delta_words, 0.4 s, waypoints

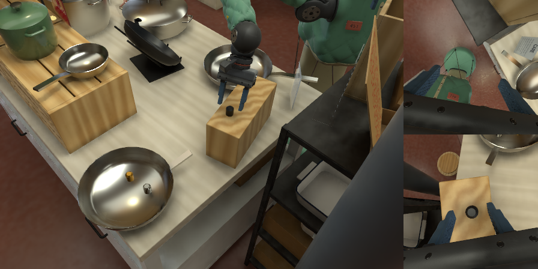R 88 734 740, -18 91 -38, -90 0 43, 60. L 630 564 1030, 0 100 0, -100 0 2, 110. Camera 950, 0 77 64, 100 1 0

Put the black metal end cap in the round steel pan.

R left 1 down 27 near 1 close 16 L near 1 tipaway 0
